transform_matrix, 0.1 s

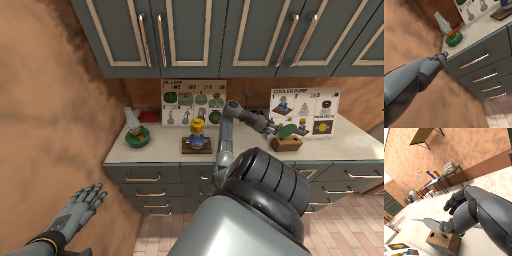R 93 -695 179, -66 -68 -33, -73 68 4, 27, tips 17 25 124, 25 68 124, 6 69 125, -13 40 67. L 416 33 103, 12 -6 -99, -82 56 -13, 29, tips 58 -103 74, 34 -145 95, 6 -153 102, -22 -144 97. Base. Head -52 41. Camera 103 -67 590, 47 -59 -66, -78 -62 0
right matrix: -0.192 -0.731 -0.655 0.093 -0.267 0.681 -0.681 -0.695 0.944 0.045 -0.326 0.179; gripper: 0.027; thumb: 0.017 0.025 0.124; index: 0.025 0.068 0.124; middle: 0.006 0.069 0.125; ring: -0.013 0.040 0.067
left matrix: -0.560 -0.820 0.117 0.416 -0.828 0.557 -0.065 0.033 -0.012 -0.133 -0.991 0.103; gripper: 0.029; thumb: 0.058 -0.103 0.074; index: 0.034 -0.145 0.095; middle: 0.006 -0.153 0.102; ring: -0.022 -0.144 0.097
base: 0.000 0.000 0.000
head: -0.900 0.722

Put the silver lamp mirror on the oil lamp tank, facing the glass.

right matrix: -0.222 -0.655 -0.722 0.093 -0.269 0.753 -0.600 -0.710 0.937 0.061 -0.344 0.174; gripper: 0.026; index: 0.026 0.069 0.124; middle: 0.006 0.068 0.125; ring: -0.013 0.041 0.067
left matrix: -0.560 -0.820 0.116 0.415 -0.828 0.557 -0.064 0.034 -0.012 -0.132 -0.991 0.103; thumb: 0.058 -0.104 0.074; index: 0.033 -0.144 0.095; middle: 0.006 -0.152 0.102; ring: -0.022 -0.144 0.096
